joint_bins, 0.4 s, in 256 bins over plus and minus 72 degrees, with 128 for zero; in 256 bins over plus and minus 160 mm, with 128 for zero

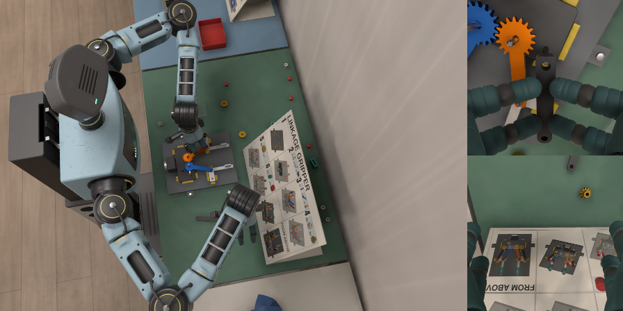R joints 76 70 -69 121 -90 99 140, 403 -274 180, 0 0 -100, 0 100 0, 112, tips 19 -66 131, 19 66 131, -19 66 131, -19 -66 131. L joints 88 31 -109 131 -105 77 -147, 288 61 56, 0 0 -100, -36 93 0, 5, tips 19 11 108, 19 -10 108, -19 -11 108, -19 11 108. Torso joints 705. Base. Camera 346 -531 1371, 5 36 -93, 98 -18 -2

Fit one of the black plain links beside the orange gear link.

128 128 128 128 128 128 128 255 128 128 128 128 128 128 128 128 128 128 128 128 128 128 128 128 128 128 128 0 128 128 128 128 128 128 128 128 128 128 128 128 128 128 128 128
